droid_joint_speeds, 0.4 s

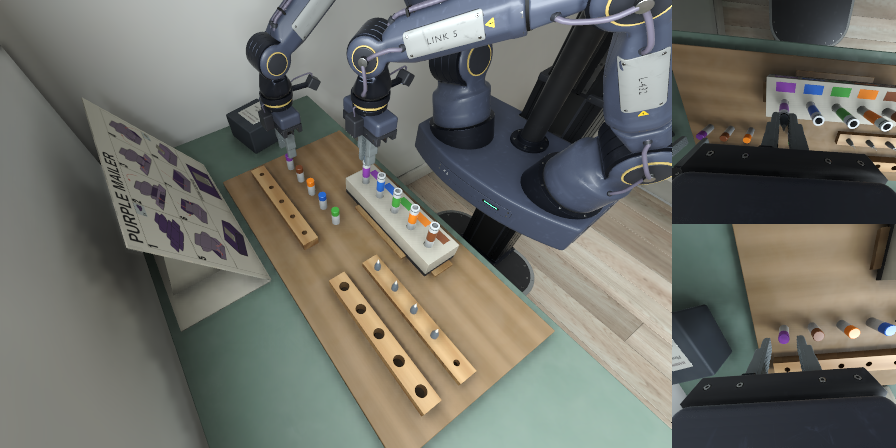R joints 7 29 -8 93 -19 55 0, 480 -337 84, 0 0 -100, 6 100 0, 36. L joints -45 50 6 81 -19 66 56, 390 -142 139, 0 0 -100, 6 100 0, 12. Torso joints 466. Camera 742 252 611, -33 -50 -80, -80 59 -4

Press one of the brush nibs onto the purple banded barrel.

[0.00, 0.00, 0.00, 0.01, 0.00, 0.00, 0.00, 0.67, -0.01, -0.03, 0.00, 0.00, 0.00, 0.02, 0.01, 0.73, 0.001]
